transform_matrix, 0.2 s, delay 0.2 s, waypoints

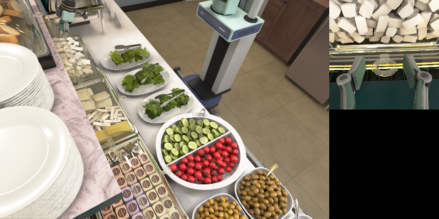R 1032 -179 1009, 42 0 -91, 0 100 0, 59. Base. Camera 1142 948 1717, -38 -48 -79, -85 51 10
matrix: -0.907 0.003 0.421 1.032 0.004 1.000 0.000 -0.179 -0.421 0.001 -0.907 1.009; gripper: 0.059
base: 0.000 0.000 0.000

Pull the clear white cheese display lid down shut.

matrix: -0.907 0.003 0.421 1.027 0.003 1.000 0.000 -0.180 -0.421 0.001 -0.907 1.008; gripper: 0.031
